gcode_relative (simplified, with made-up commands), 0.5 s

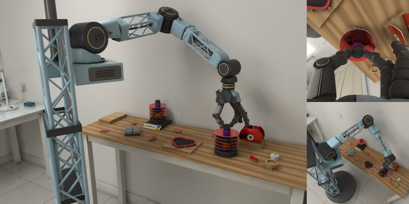R 659 -237 960, 0 0 -100, 98 -19 0, 28, tips 0 -28 176, 30 94 176, 0 24 177, -30 95 177. Camera -195 -1181 1403, 42 87 -25, 90 -44 -3

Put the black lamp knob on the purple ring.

G91 G1 X-0.6 Y0.3 Z-0.1 A0.2 B-0.1 C-26.7 S32.1
M100 (thumb) 0.0 -10.6 2.4
M100 (middle) 0.0 13.9 3.9
